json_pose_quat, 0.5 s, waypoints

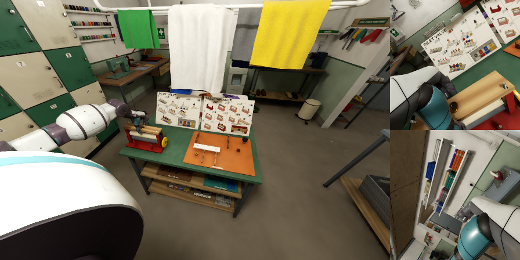R 396 -562 411, 91 39 15, 39 -92 3, 119, tips 21 -14 152, 30 130 154, 6 130 155. L 495 807 171, 0 0 -100, -91 -40 0, 65, tips 21 -15 154, 30 -101 155, 6 -101 155. Base. Head 37 39. Camera 134 52 749, 62 47 -63, 61 -79 0
{"right": {"position": [0.396, -0.562, 0.411], "rotation": [0.139, -0.637, -0.142, -0.745], "gripper": 0.119, "thumb": [0.021, -0.014, 0.152], "index": [0.030, 0.130, 0.154], "middle": [0.006, 0.130, 0.155]}, "left": {"position": [0.495, 0.807, 0.171], "rotation": [0.002, 0.838, -0.546, 0.000], "gripper": 0.065, "thumb": [0.021, -0.015, 0.154], "index": [0.030, -0.101, 0.155], "middle": [0.006, -0.101, 0.155]}, "base": [0.000, 0.000, 0.000], "head": [0.653, 0.679]}

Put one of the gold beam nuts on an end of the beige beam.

{"right": {"position": [0.397, -0.562, 0.412], "rotation": [0.140, -0.638, -0.144, -0.743]}, "left": {"position": [0.494, 0.799, 0.204], "rotation": [-0.002, 0.839, -0.544, -0.001], "gripper": 0.047, "thumb": [0.021, -0.027, 0.154], "index": [0.030, -0.091, 0.155], "middle": [0.006, -0.091, 0.155]}, "head": [0.651, 0.679]}
